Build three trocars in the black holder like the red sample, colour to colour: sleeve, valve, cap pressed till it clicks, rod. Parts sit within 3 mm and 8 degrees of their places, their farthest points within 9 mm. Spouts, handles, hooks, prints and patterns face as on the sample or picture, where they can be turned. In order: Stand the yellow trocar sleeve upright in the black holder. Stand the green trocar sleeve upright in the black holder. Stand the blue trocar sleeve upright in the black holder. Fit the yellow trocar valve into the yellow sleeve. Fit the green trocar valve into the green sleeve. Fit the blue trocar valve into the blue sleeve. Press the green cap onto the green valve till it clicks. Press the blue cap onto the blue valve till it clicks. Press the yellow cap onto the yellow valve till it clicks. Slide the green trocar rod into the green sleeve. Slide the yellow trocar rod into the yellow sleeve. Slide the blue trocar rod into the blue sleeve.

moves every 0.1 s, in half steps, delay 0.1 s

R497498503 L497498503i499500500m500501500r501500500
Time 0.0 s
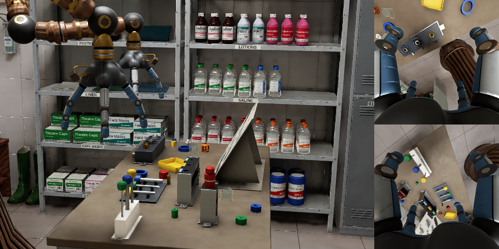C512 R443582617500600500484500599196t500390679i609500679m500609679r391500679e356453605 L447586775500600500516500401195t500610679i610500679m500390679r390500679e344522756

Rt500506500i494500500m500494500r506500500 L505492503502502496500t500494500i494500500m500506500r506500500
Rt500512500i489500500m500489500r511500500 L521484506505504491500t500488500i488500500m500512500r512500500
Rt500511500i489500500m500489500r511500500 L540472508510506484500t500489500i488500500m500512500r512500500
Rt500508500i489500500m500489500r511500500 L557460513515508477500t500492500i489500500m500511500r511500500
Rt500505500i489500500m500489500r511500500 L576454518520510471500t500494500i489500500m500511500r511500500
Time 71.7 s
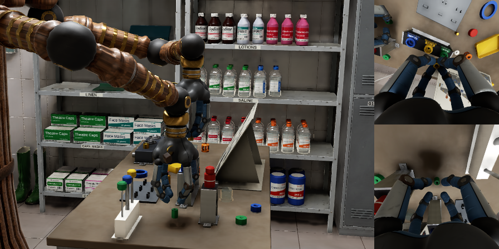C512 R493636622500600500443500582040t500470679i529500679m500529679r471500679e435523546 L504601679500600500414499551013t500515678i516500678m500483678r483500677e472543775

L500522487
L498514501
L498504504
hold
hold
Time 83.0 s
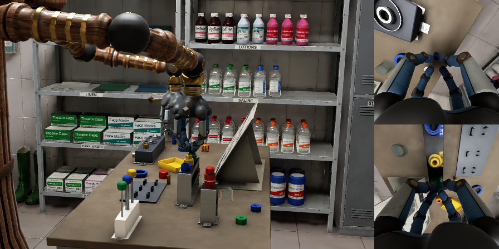C512 R505616688500600500443500582013t500486675i517502676m500518677r484502677e462518596 L485637846500600500414500551028t500524679i524500679m500476679r476500679e383547847

hold
hold
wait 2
R501492492
R501474492
R499462493
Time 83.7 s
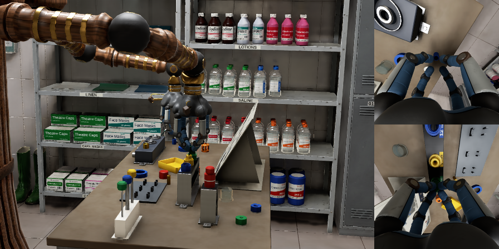C512 R505615687500600500443500582012t500485676i517500677m500517676r484500677e462518595 L486637846500600500414500551028t500524679i524500679m500476679r476500679e382547847

R497456500e501474502
R495460509i496501498e504476515 Le506500501
R495468517e504484517
R497482513
hold
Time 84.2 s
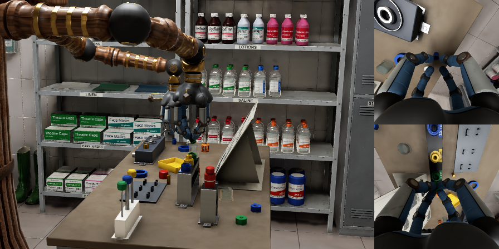C512 R505605689500600500443500582012t500484676i517500677m500516676r484500677e462512596 L485636846500600500414500551028t500524679i524500679m500476679r476500679e382547847

hold
hold
R497516487
R498532478
R497534484r504501498
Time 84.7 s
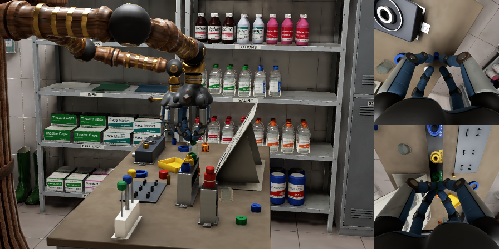C512 R505608688500600500443500582012t500484676i517500677m500516676r484500677e462513596 L485637846500600500414500551028t500524679i524500679m500476679r476500679e382547847

R496528493
R497522497 L499498498
R497518500
R497516500
R497518497i497500499r504500498e502506509
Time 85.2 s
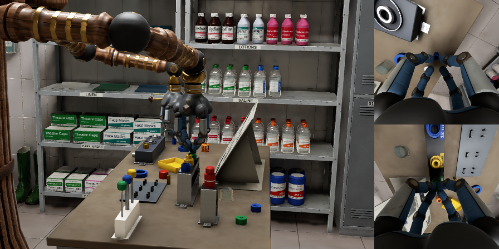C512 R505615687500600500443500582012t500485676i516500676m500516676r484500677e462518595 L486637846500600500414500551028t500524679i524500679m500476679r476500679e382547847

R499518496
R499518493i497498499m499495498r504498498
hold
R501512492
hold
hold
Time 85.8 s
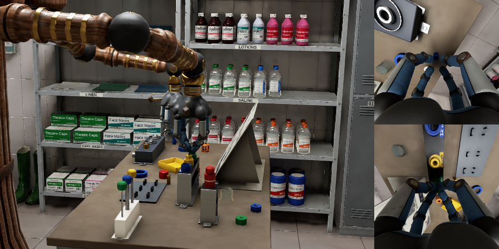C512 R505616688500600500443500582013t500486675i516501676m500519678r485502677e462518596 L485637846500600500414500551028t500524679i524500679m500476679r476500679e382547847

R501494492
R501474492
R499462493i497501499m500495498
R494456499t500502500m500497499r503501499
R495458509t500502499e504476515
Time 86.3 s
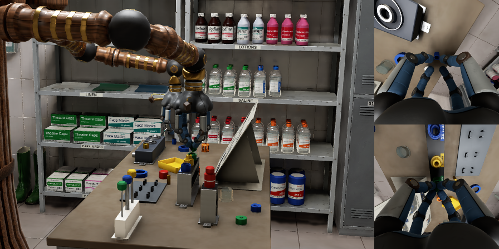C512 R505612686500600500444500583013t500484677i515499677m500516677r485500677e462516594 L486637845500600500414500551028t500524679i524500679m500476679r476500679e383547847

R495468517i498501499
R497484513
hold
Ri497500499m501498499
hold
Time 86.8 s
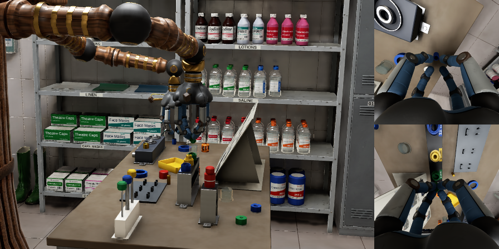C512 R505605690500600500443500582012t500485676i515500677m500517677r485500677e462512596 L486637846500600500414500551028t500524679i524500679m500476679r476500679e382547847

R496494498i497500498
R496482498m500495498r503500498
R492474494499498498500
R471488474497496497500
R449508454496494495500m500497498e487490456
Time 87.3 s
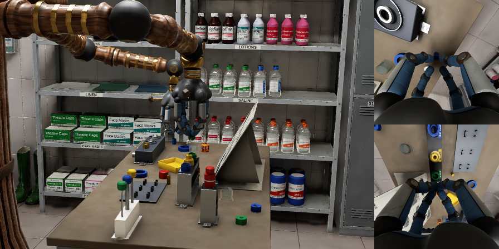C512 R504602688501600499443501582011t500485676i515499676m500516677r485500677e462510595 L486637846500600500414500551028t500524679i524500679m500476679r476500679e382546847

R438526440495490494500e485492450
R432536436494488492500
R432540439492488491500i497501499
R432544439491486492500
R433544441491486492500e486498467
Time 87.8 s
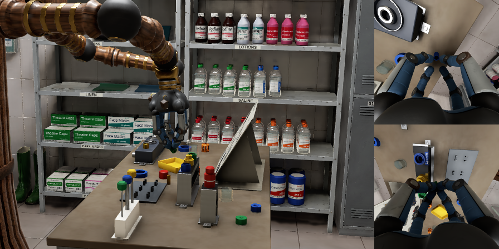C512 R487611672509599494435510575011t500485676i515499677m500516677r486500677e458509581 L485636846500600500414500551028t500524679i524500679m500476679r476500679e382547847

R433546441490486490500e488498473
R433546441488484489500
R433546441490484490500
R435548439490486490500
R435550439491486489500
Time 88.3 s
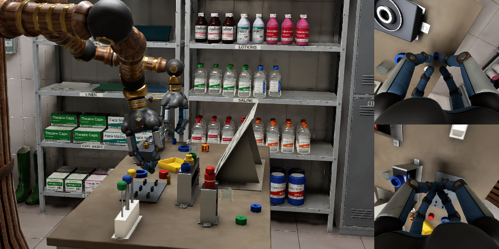C512 R471623657519597487427523564011t500485676i515499677m500516677r486500677e453510571 L485637846500600500414500551028t500524679i524500679m500476679r476500679e382547847

R436552441491486489500
R437552445491486492500e493528488
R445552452491488492500e496532495
R457548460491490492500e498536501
R474538477493492495500e503528510
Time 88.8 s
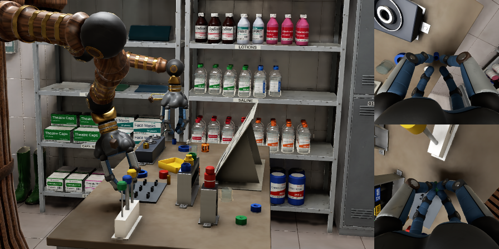C512 R454639641532593482422536551011t500485676i515499677m500516677r486500677e450518566 L486637846500600500414500551028t500524679i524500679m500476679r476500679e382547847

R488530492496494495500t500501500
R496524498497496497500
R497522500
R499516498
R499508498
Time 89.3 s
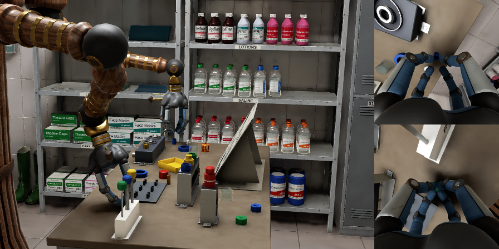C512 R452647639535592481421540546011t500486676i515499677m500516677r486500677e451525568 L486637846500600500414500551028t500524679i524500679m500476679r476500679e382547847

R499504498m500497498
hold
hold
R499500498t500498500i499501499m500498499r501500499
Rt500492502i506501501m500506501r494500501
Rt500485503i514501502m500514502r485500502
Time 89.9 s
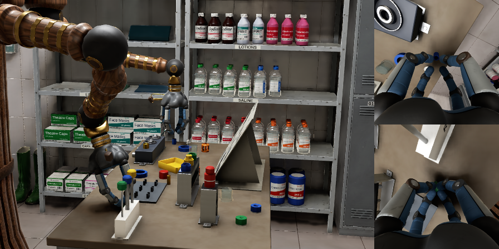C512 R452647639535592481421540546011t500485676i515499677m500515676r485500677e451525569 L486637846500600500414500551028t500524679i524500679m500476679r476500679e383547847

Rt500485502i516501502m500516502r483500502
hold
Rm500506501
hold
R499498498m500503501
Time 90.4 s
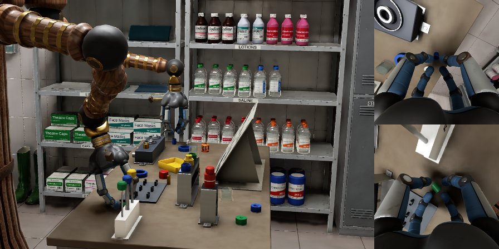C512 R452647639535592481421540546042t500469679i530500679m500530678r469500678e451525568 L486637846500600500414500551028t500524679i524500679m500476679r476500679e382547847

R499494498497500497500
R496488498495500491500m499503501
R493482501491498486500m500501500
R491478502489498480500
R490476503485498476500m500499500
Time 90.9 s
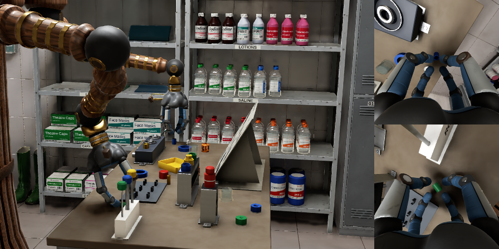C512 R452645639540589478423546544046t500468679i532500679m500533679r468500679e452526571 L486637846500600500414500551028t500524679i524500679m500476679r476500679e382547847

R491478502484498474500
R494484502487498477500
R493492501489498483500
R496496498494500489500
hold
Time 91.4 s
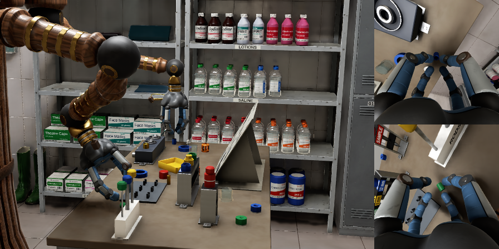C512 R451639640556577470433564537045t500468679i532500679m500532679r468500679e457533585 L486637846500600500414500551028t500524679i524500679m500476679r476500679e382547847

R499500498499500498500
hold
Rt500490499i494500500m500494500r506500500
Rt500486502m500493499
Rt500480504i494500500m500488494r506500500
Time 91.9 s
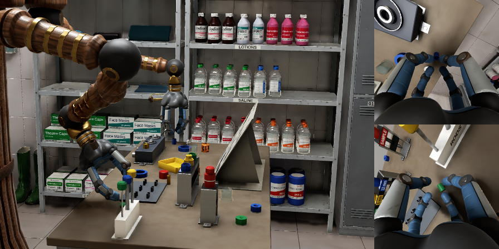C512 R451639639559574468435567536045t500468679i532500679m500532679r468500679e457534586 L486637846500600500414500551028t500524679i524500679m500476679r476500679e382547847

Rt500480503m500488494r504500500
Rt500480502m500488494
Rt500480501m500489493
Rt500481500m500489493
Rt500483498m500489493
